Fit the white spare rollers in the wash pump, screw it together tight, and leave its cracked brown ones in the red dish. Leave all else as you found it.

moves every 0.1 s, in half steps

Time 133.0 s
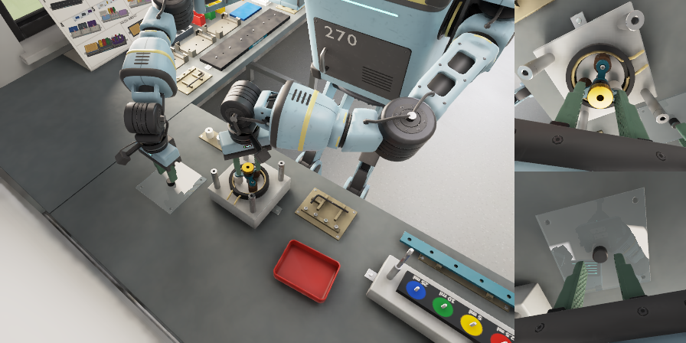C553 R432689390499600501421499561036e445606460 L490673380501600500401501484039e565620362

L500500500500618500500
L500498500500620500500
L500500500500618500500e501488497
L500500500500614500500
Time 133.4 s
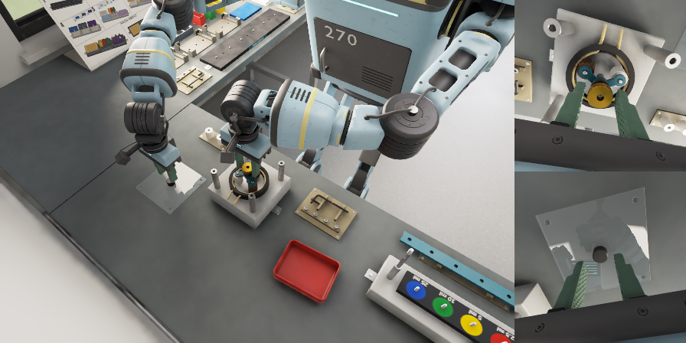C553 R432689390499600501421499561036e446606460 L490673380500600499426501568039e565617362

L500500500500612500500
L500500500502612499500e499488498
L500500500500614500500
L500500500500612500500
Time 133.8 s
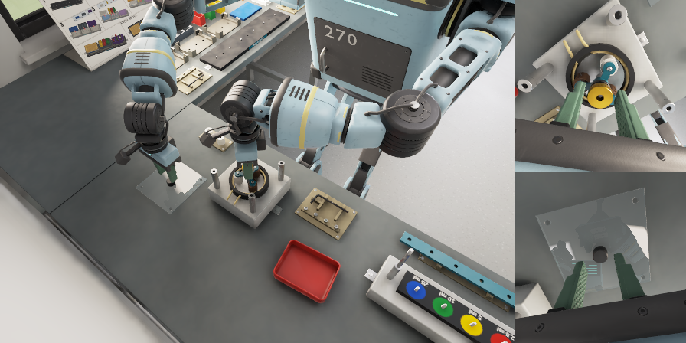C553 R432689390499600501421499561036e446606460 L490673380500600500503500600039e565615361

L500500500500612500500
L500500500500612500500e499488498
L500500500500612500500
L500498500500612500500
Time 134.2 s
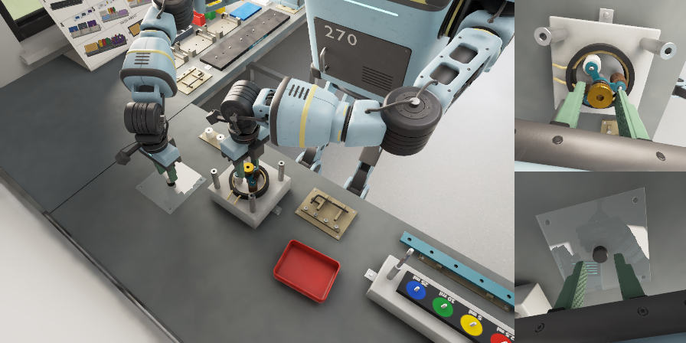C553 R432689390499600501421499561036e446606460 L490673380500600500577500563039e565613361

L500500500500612500500
L500500500500614500500e499490498
L500500500500612500500
L500500500500612500500
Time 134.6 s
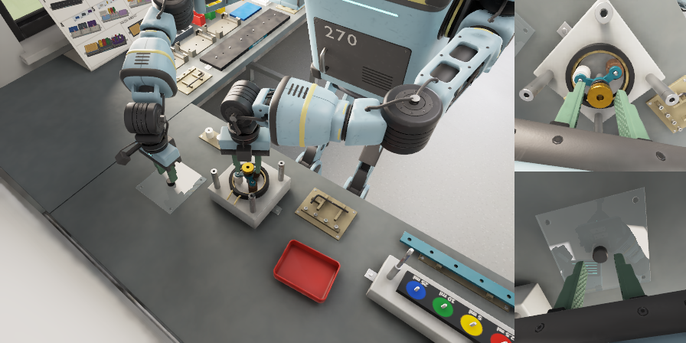C553 R432689390499600501421499561036e446606460 L490673380501600500599499483039e564612361

L498500501500612500500
L500500500500612500500e499490498
L500500500501614502500
L500500500501612502500
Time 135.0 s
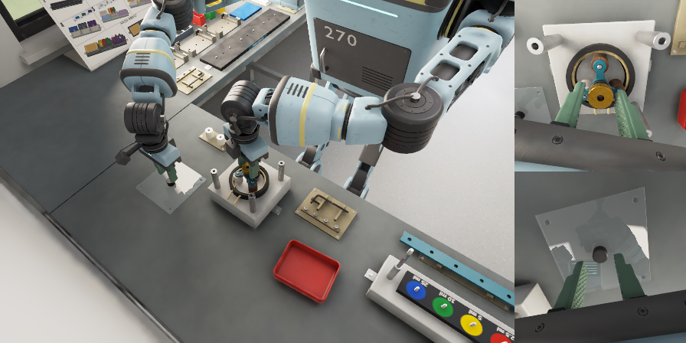C553 R432689390499600501421499561036e445606460 L490673380500600500551500414039e564611360

L500500500500610500461
L500500500500580500500e498492501
L500500500500534500500
hold
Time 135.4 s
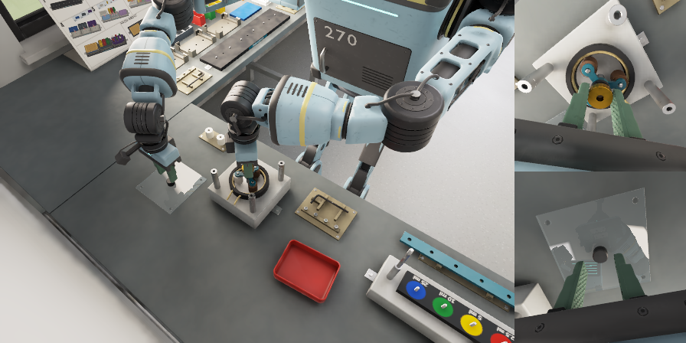C553 R432689390499600501421499561036e445606460 L490673380500600500508500400028e564610360

L500498500500498500500
L500498500500466500500
L500498500500420500500
L500498500500394500500
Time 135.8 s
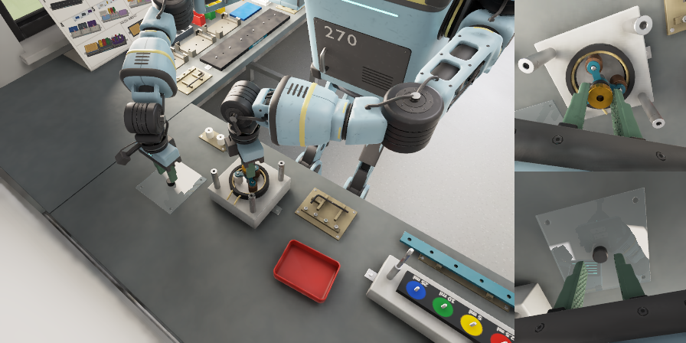C553 R432689390499600501421499561036e445606460 L490673380500600500545500411028e564610360

L500498500500388500500e500500500
L500498500500386500500
L500498500500388500500
L500498500500386500500
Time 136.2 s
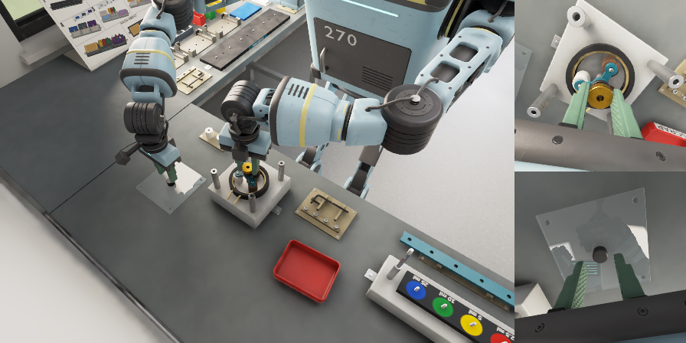C553 R432689390499600501421499561036e445606460 L490673380500600500597500476028e564612360

L500498500500386500500e498500501
L500498500500388500500
L500496500500388500500
L500496500500386500500
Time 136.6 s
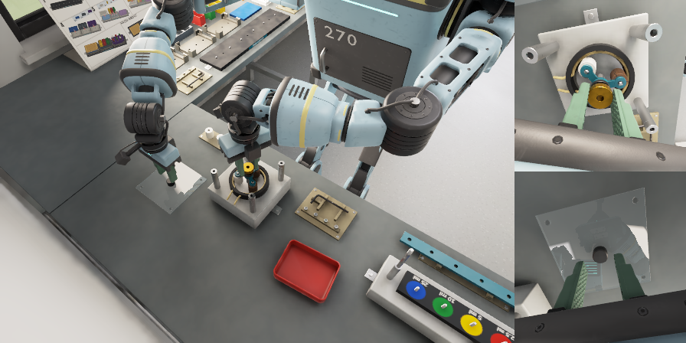C553 R432689390499600501421499561036e445606460 L490673380500600500581500558028e565613361

L500496500500388500500e498502501
L500496500500388500500
L500496500500388500500
L500496500500386500500e501502502
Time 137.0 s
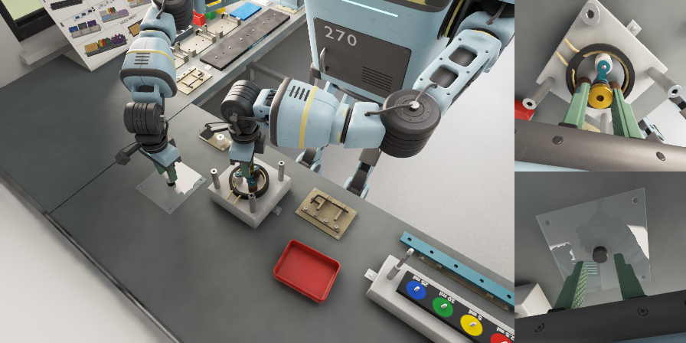C553 R432689390499600501421499561036e445606460 L490673380500600500509500600028e565614361

L500496500500388500500
L500496500500388500500
L500496500500388500500
L500496500500388500500e500504500
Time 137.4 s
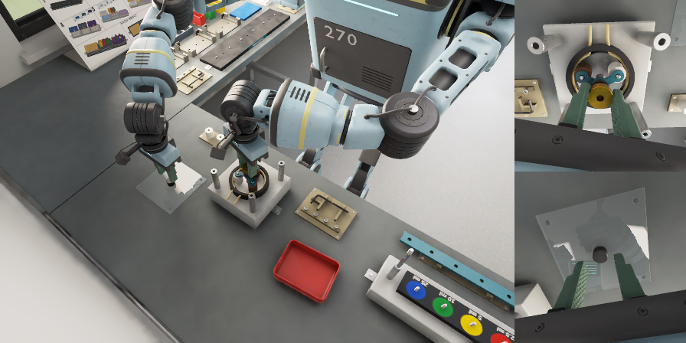C553 R432689390499600501421499561036e446606460 L490673380500600500431500573028e565616362

L500496500500386500500
L501500502500386500500
L501500502500386500500e501510502
L500500500500384500500
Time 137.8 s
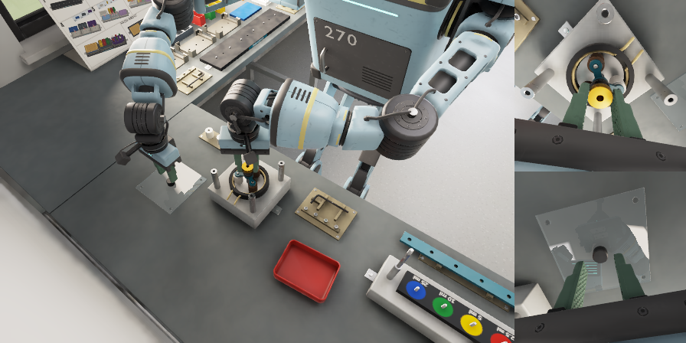C553 R432689390499600501421499561036e445606460 L490672380501600500400500494028e565618362

L500500500500384500500
L500500500500382500500e501512502
Re501494497 L500498500500418500500
L500500500500466500500
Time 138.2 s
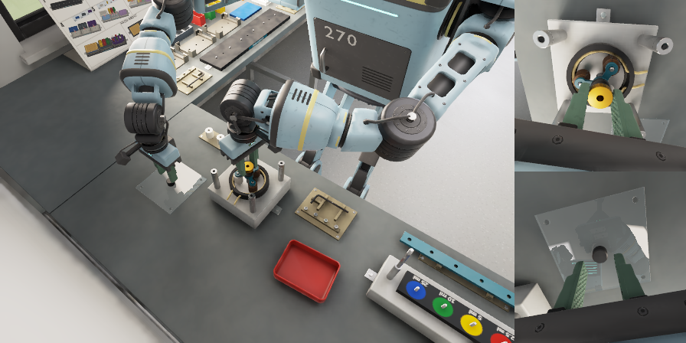C553 R432689390499600501421498561036e445605460 L490672380501600500428501431028e565620362

L500500500
hold
L500498500500500500500
R500480500 L500490500
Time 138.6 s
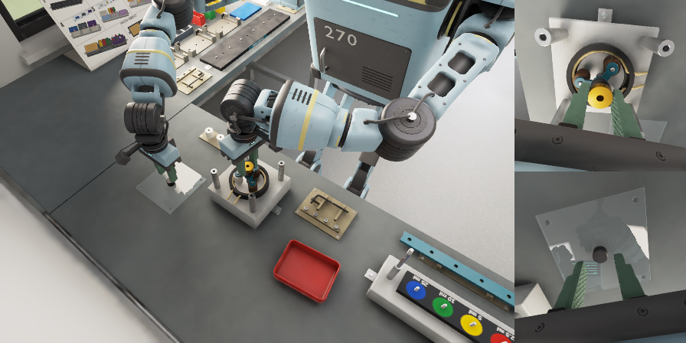C553 R432688390499600501421498561036e446605459 L490672380501600500428501430028e565620362

R500454500 L500480500
R504434500500512500500 L507468501500504500500
R511424499500530500490 L516458505500508500500
R533434494500540500500 L542466511500534500500
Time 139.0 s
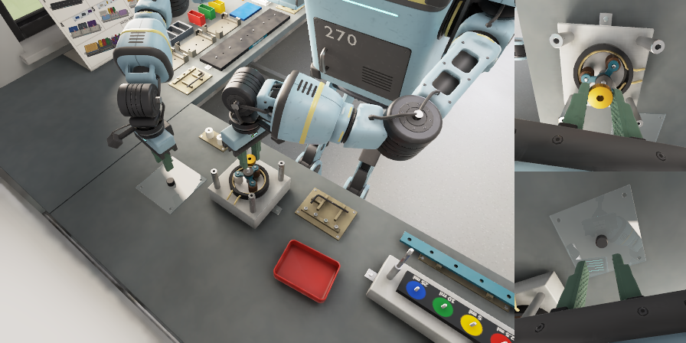C553 R434674390498600500431499572026e444598462 L493664381500600500424500435028e566618361

R559452491500544500500 L574484519500570500500
R582468488502546499500 L595496524500590500500e565502451
R592474485502546499500 L602500525502594499500e567498455
R596482485500546500500 L595512524501596497500e561504462
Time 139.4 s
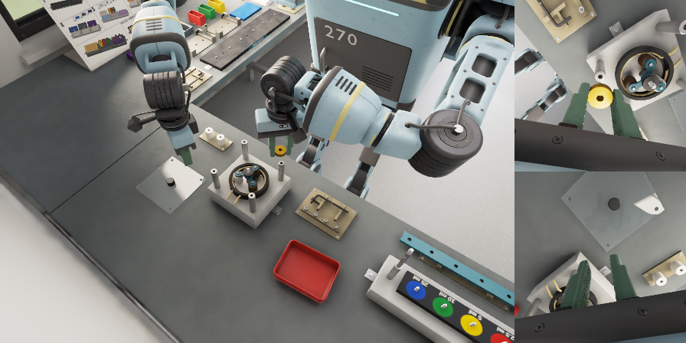C553 R452667387499600501460499592026e446591460 L513663386500600500400500496028e579618351

R594490485500546500500 L580530523501596497500e553512472
R587496485499546498500 L559548516499594498500e541518483
R585500484499546498500e522484465 L540564510500594500500e532522492
R585504486500546500500 L530578509502596499500e526526497
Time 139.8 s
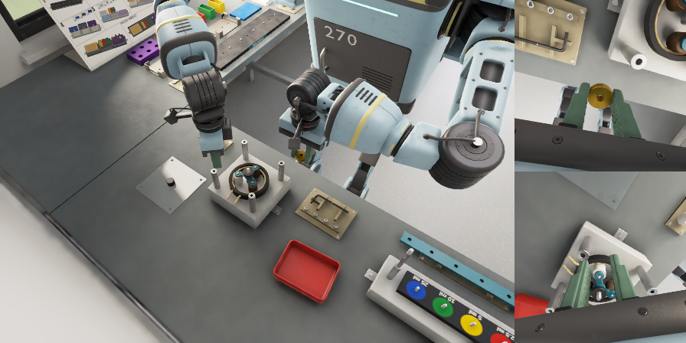C553 R472666383499600500494500600026e450588453 L525675389500600500423500564028e588621347

R583506485500546500500 L523584506500594500500e521526500
R558506489499532498500 L516574505500570500500e513524502
R523502497501514497500 L510558501500536500500
L503548501500514500500
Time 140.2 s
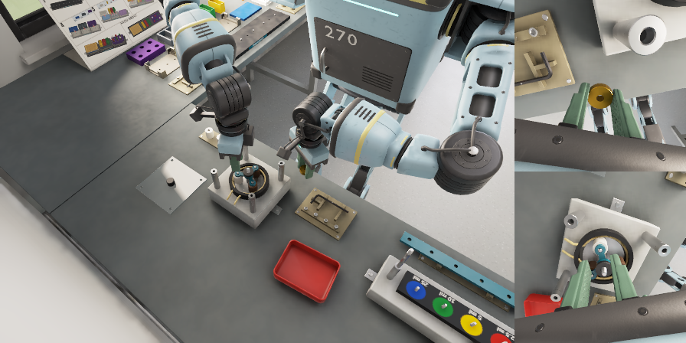C553 R482667381499600500513500599026e454586448 L528691390500600500457500590028e592627347

R498500501500500500500 L500544500
L500528500
R500500500
L500500500
hold
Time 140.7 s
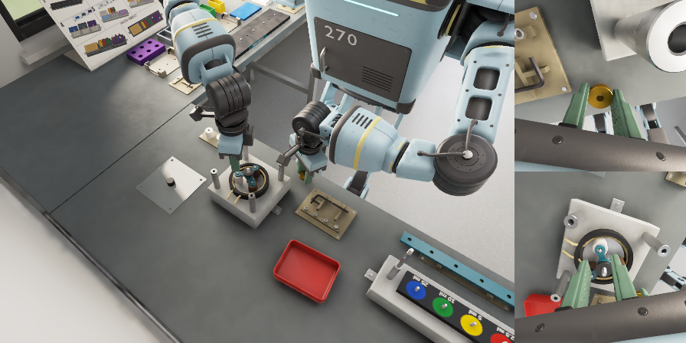C553 R482667382499600500513500599026e454586448 L529696390500600500458500591028e592630348

hold
R500516500 L500502500
R500536500 L500508500
R500544500500502500500 L500510500
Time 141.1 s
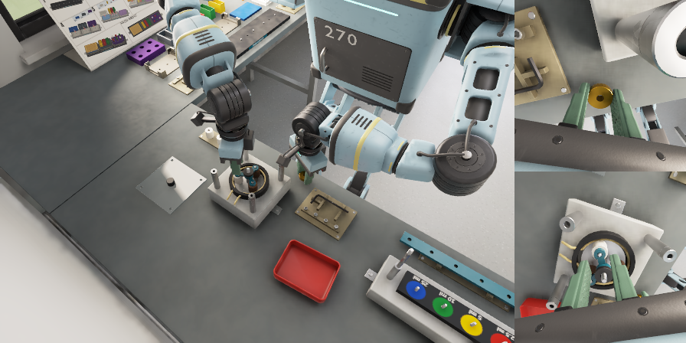C553 R482672382499600501513500599026e454589447 L529697390500600500458500591028e592631349

R500538500 L500510500
R500528500 L500510500
R500520500 L500510500
R500514500 L500506500
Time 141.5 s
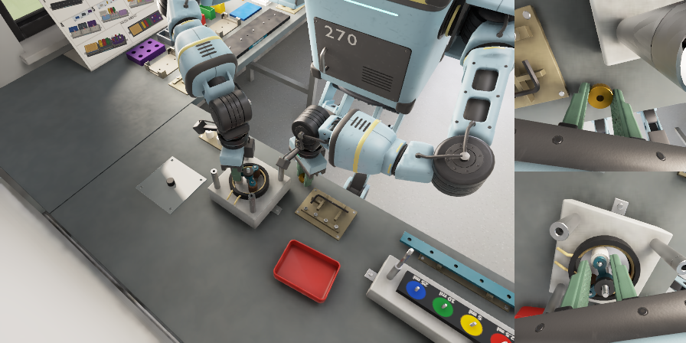C553 R482678382499600500514500599026e454592446 L529699390501600500458500591028e592632349

hold
L498500501
R500498500500500500474 L500500500500500500512
L500500500
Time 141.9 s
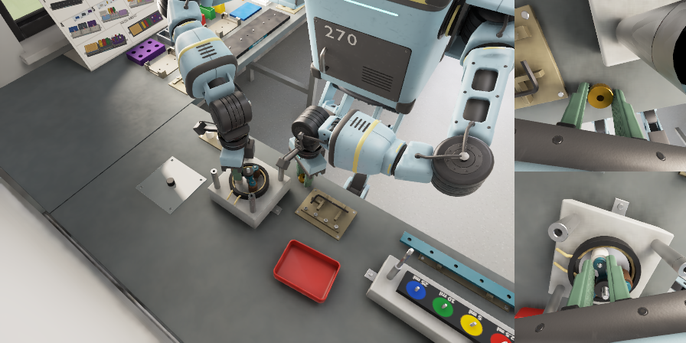C553 R482678382499600500514500599016e455593446 L528699390500600500458500591038e592632349

hold
hold
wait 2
R500494500 L500472500
R500486500 L500444500500498500500
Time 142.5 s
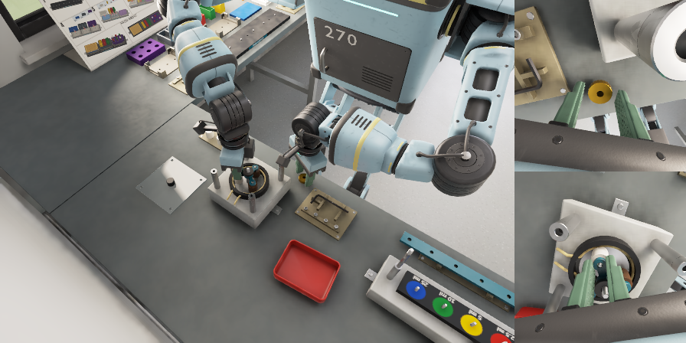C553 R482677382499600500514500599016e455593446 L528695390500600500457500590040e592631349

R500476500 L500424500500482500500e495462487
R501468502 L500414500500464500496e493460488
R497450504 L496412497500454500500e493464490
R490438507 L488418495500452500500e486466496
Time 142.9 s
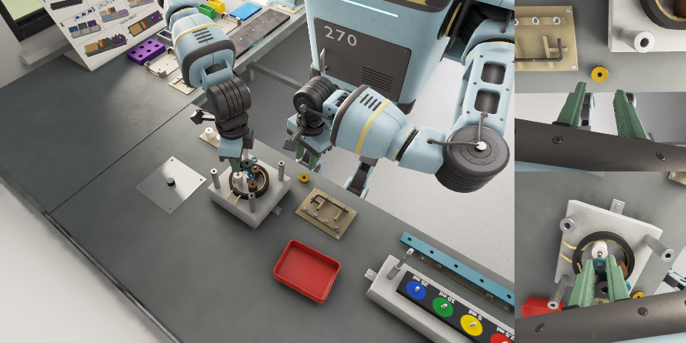C553 R481668382499600500514500599016e454588447 L528676390500600500434500575036e591623346

R470452528 L464430488499452498500
R446472552 L438444479499452498500
R428490568 L425472470502454499500
R422500574e461492584 L422496465500454500500
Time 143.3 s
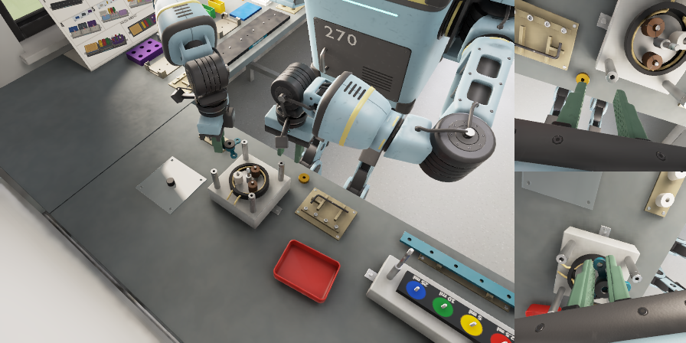C553 R469663394499600500514500599016e447584460 L514667384501600500412501547036e583618348

R428514568 L422508460500452500500
R437530557 L419510460499452503500
R449554545 L419512460498454501500
R459568533 L425510463498458501500
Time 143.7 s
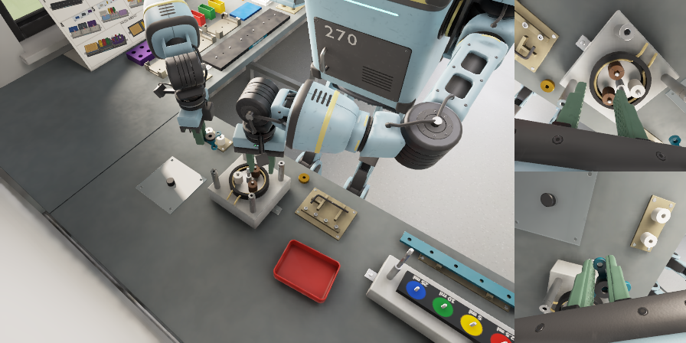C553 R456671406500600501514500599016e441587474 L497669375501600500401501513036e572617355

R465578528 L454506475499474503500
R469580523 L485504490499490503500
R477574517 L499502498
R483564511e500526496
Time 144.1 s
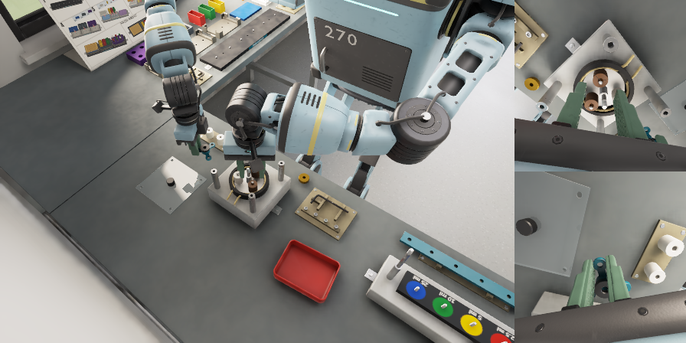C553 R450688411499600501514499599016e439596476 L493669373500600500400500504036e568617358

R492554507
R496544502
R500526500
hold
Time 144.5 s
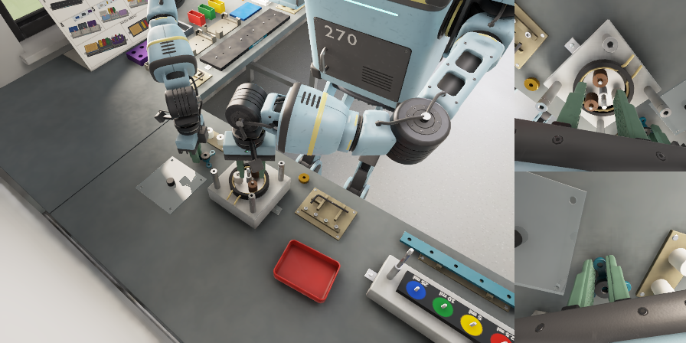C553 R449696411499600501514499599016e440601475 L493669373500600500400500504036e568617358

hold
R503504501 L500522500
R500508500 L500544500
R500510500 L500550500e498518505
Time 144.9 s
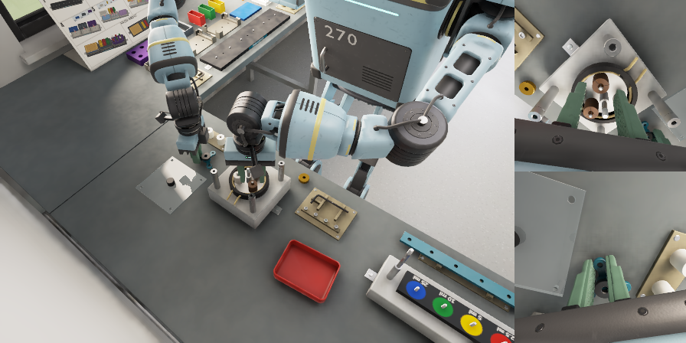C553 R449697411499600501514499599016e440601474 L493676373500600500400500504036e569620359

R500508500 L500540500
R500508500 L501530502
R500508500 L500522500
hold
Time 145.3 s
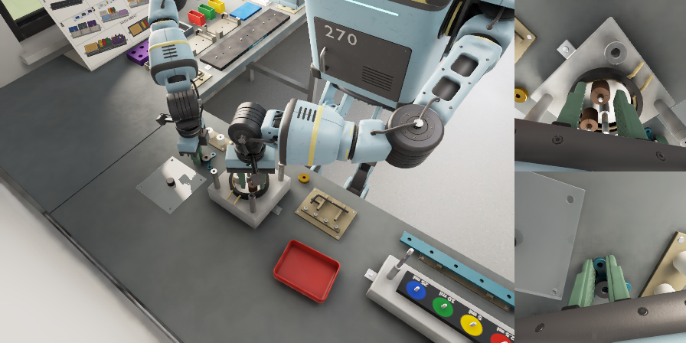C553 R450699411499600501514500599016e440602474 L493682373500600500400500504036e569622360

L500504500
hold
hold
R500500500500500500510 L500500500500500500464
hold
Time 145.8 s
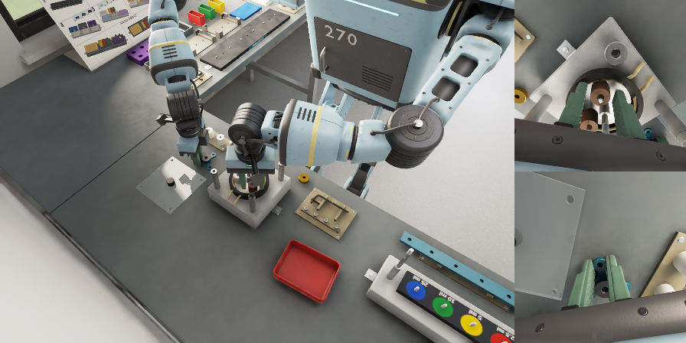C553 R450699411499600501514500599024e440602474 L493682373500600500400500504026e569623360

hold
hold
R500496500 L500496500
R500472500 L500486500
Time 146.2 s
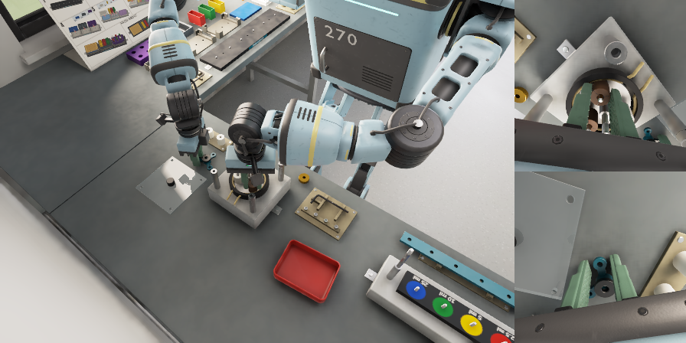C553 R450698411499600501514499599026e440602474 L493681373500600500400500504023e569623360

R501446502500496500510 L500472500
R508444507500478500500 L502456499
R516460517500456500500 L502446499
R522476524500432500500e496480522 L503442496
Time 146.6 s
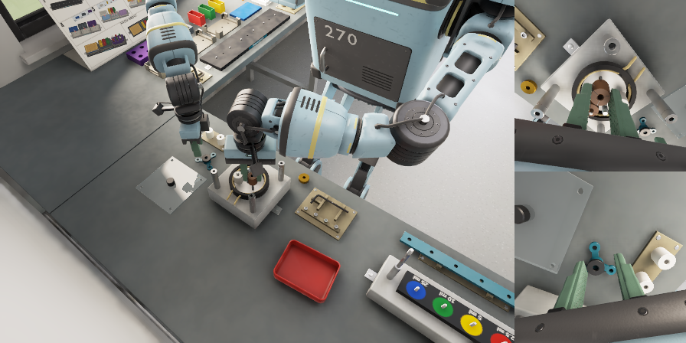C553 R452688414499600500490500599036e439597479 L493671373500600500400500504023e569619359

R530484530500414500500e497482520 L507444487
R532488530502406499500e497488520 L519458465
R533492532502404499500e497492520 L535478438501502497500
R533492532500404500500e496508530 L542494423
